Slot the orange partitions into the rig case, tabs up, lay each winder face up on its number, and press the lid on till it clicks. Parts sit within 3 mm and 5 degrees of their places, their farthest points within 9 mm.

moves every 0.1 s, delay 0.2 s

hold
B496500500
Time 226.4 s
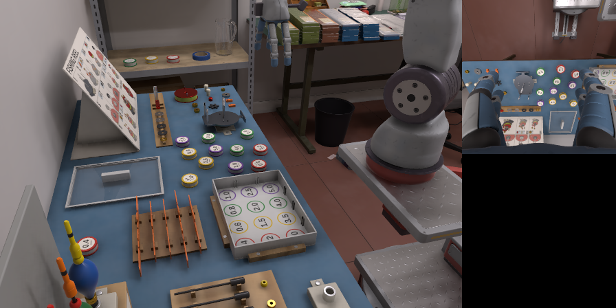C532 R525581508500600500526500404126t518426647i518574647m482574647r482426647e589475453

B489500500
B484500500
B488500500
hold
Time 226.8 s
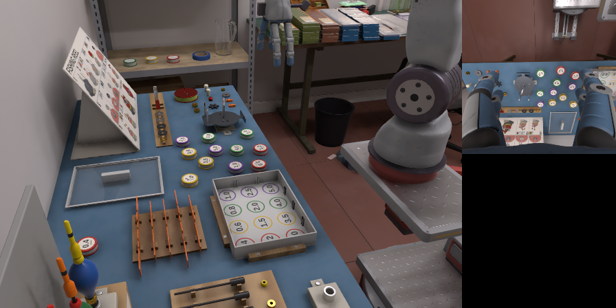C532 R528581509500600500526500404126t518426647i518574647m482574647r482426647e591475453

hold
hold
hold
hold
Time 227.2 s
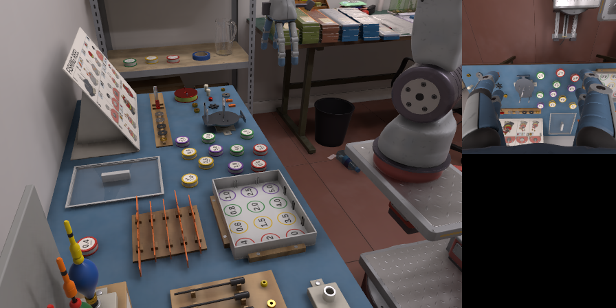C532 R530581509500600500526500404126t518426647i518574647m482574647r482426647e594475454

R500501500
R499505500e499505499
R499513500e498513498
R499521500e497519498
R500525500e496521499
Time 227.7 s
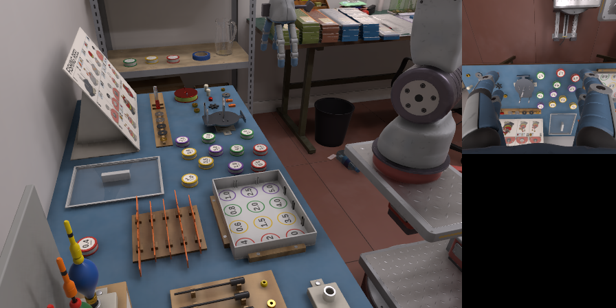C532 R530583509500600500526500404126t518426647i518574647m482574647r482426647e593476454

R500526500e496521499
R500522500e497521498
R501520500e498521498
R501520500e499520498
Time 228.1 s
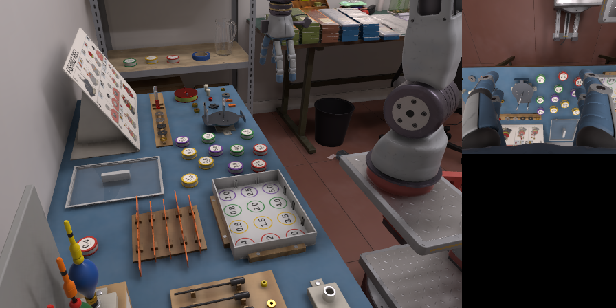C532 R530594509500600500526500404126t518426647i518574647m482574647r482426647e592484454

R501521500e499520498
R500520500e499520498
R500516500e500520497
R501509500e502516497
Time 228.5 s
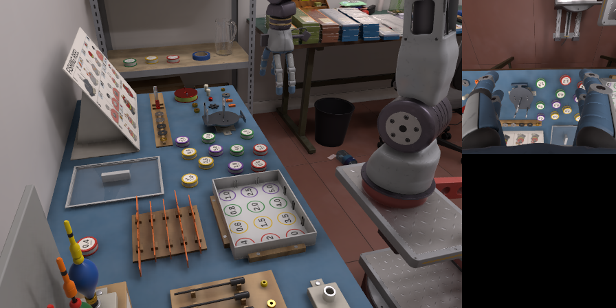C532 R530603509500600500526500404126t518426647i518574647m482574647r482426647e591493453

R501503500
hold
hold
hold
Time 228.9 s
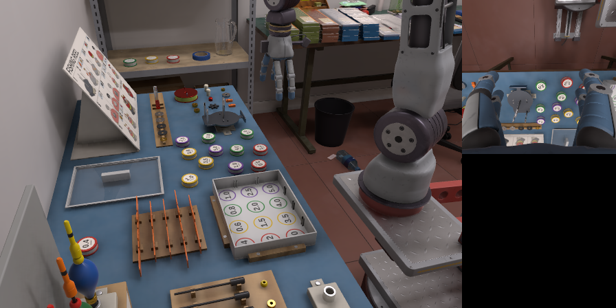C532 R530606509500600500526500404126t518426647i518574647m482574647r482426647e591500452

hold
R493500489500506500500t500503500i500497500m500497500r500503500
R486500477500512500500t500507500i500493500m500493500r500507500
R480500465500518500500t500510500i500490500m500490500r500510500
R476500458500523500500t500511500i500490500m500490500r500510500
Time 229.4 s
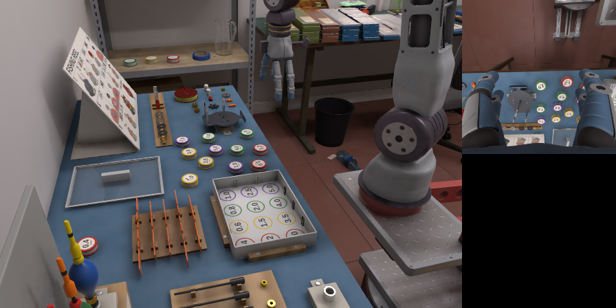C532 R529606508500600500523500403126t518427647i518573647m482573647r482427647e591499451

R473500454500525500500t500509500i500490500m500490500r500510500
R472501453499526500500t500507500i500489500m500489500r500511500
R473501453499526500500t500505500i500489500m500489500r500511500
R473500453499526500500t500505500i500489500m500489500r500511500
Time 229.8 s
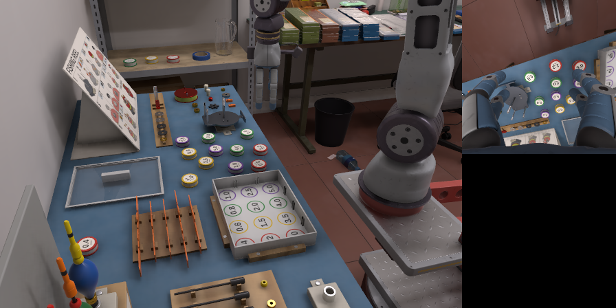C532 R520606490500600501492501400105t518440647i518561647m482561647r482439647e592499448

R472500453499526501500t500506500i500489500m500489500r500511500
R472500453500526501500t500507500i500489500m500489500r500511500
R472500453500526500500t500508500i500489500m500489500r500511500
R473501453499526500500t500508500i500489500m500489500r500511500
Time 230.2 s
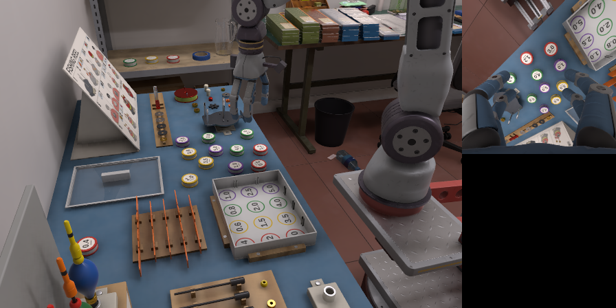C532 R508606469500600501454501411086t518446647i518548647m482548647r482452647e588499446

R472500453499526501500t500509500i500488500m500488500r500512500
R472500453499525501500t500509500i500488500m500488500r500512500
R473501453499525500500t500509500i500488500m500488500r500512500
R473503454499524500500t500509500i500488500m500488500r500512500
